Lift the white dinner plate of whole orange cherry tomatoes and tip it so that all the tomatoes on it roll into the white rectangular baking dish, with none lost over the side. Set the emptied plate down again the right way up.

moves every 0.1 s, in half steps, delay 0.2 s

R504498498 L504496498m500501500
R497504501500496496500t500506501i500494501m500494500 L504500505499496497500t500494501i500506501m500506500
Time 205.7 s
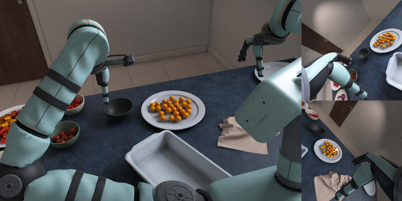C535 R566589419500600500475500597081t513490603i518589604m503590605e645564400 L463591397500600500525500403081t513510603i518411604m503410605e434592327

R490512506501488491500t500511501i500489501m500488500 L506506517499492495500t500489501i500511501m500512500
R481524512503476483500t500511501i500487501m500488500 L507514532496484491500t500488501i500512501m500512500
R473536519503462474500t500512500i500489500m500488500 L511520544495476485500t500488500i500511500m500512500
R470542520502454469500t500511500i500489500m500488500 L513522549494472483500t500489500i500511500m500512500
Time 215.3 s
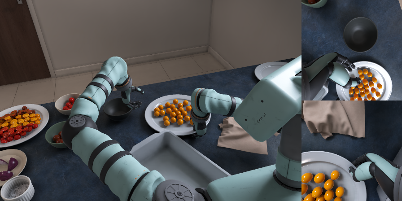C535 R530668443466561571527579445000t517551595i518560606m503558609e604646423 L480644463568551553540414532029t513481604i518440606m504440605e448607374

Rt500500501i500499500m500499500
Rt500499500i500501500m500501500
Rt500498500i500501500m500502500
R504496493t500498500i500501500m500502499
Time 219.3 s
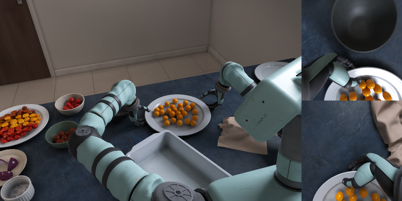C535 R548668484425552541546586476029t513519604i518561605m504560605e612654420 L485668464566552554541415532029t513481604i518440606m504440605e449619376

R484498491 L523498504
R483498490 L524498502m499500501
R483498490 L521500503
R484498491m498499499 L518500501m499501500
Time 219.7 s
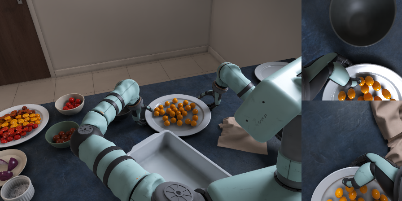C535 R545667483425552541546585476029t513519604i518561605m504561606e609655420 L488668465566553553542415532029t513481604i518439606m504439605e450618377

R484500491 L518500501i500501499
Ri499499500m498498500 Lm498502500
Lm498503500
Rm498499501
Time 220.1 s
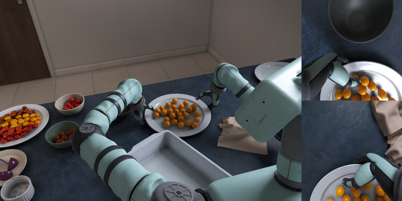C535 R543667482426552541547585476029t513519604i518561605m505561605e609655420 L489667465566553553542415532030t513481604i518440605m504438605e451618378

Lm498504500
Rm497499500
Rm497498500 L513500501500500496500m498504500
Lt500499500i500502500m499500500
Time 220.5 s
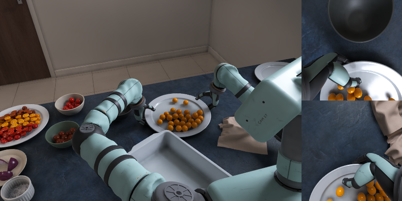C535 R543667482426552541547585476029t513519604i517560605m505561605e609655420 L489667465566553553543415532030t513481604i518440605m504438605e451618378

Lt500488501i500507501m500499500
Lt502479496
Lt504474491i500507500m500509500
Lt505474488i499510498m499508501
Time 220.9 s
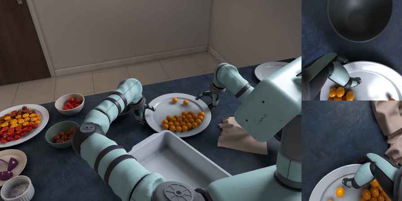C535 R543668482426552541547585476029t513519604i517560605m503560605e608655420 L490667465566553553542415533023t513476605i518442606m504438605e451618378

Lt504480490i499511498
Lt504481489
Lt504479485
Lt504478483m500508499
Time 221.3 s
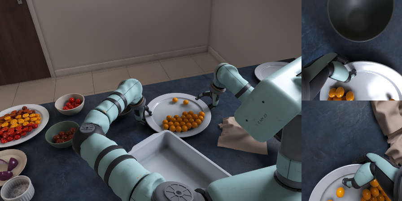C535 R543668482425552541547585476029t513519604i517560605m503560605e609655420 L490668465566553553542415532002t516456599i518443607m504439607e451618378

Rm498499501 Lt504479484
Lt504480484
Lt504481485
Rm498499500
Rt500501500i500498500m500500499
Rt501512500i500493500m500501499
Rt503522495
Rt504525492i501494500m500492500
